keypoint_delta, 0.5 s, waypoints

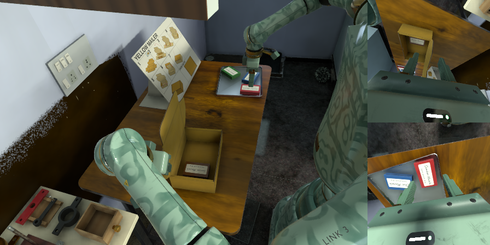R 223 651 904, 0 100 1, -28 0 -96, 68. L -136 513 371, 10 88 46, -97 0 23, 50. Base. Camera 730, -9 70 71, 99 13 0

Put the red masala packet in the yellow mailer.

R502550508501501496503501504 L500500500 B500500500
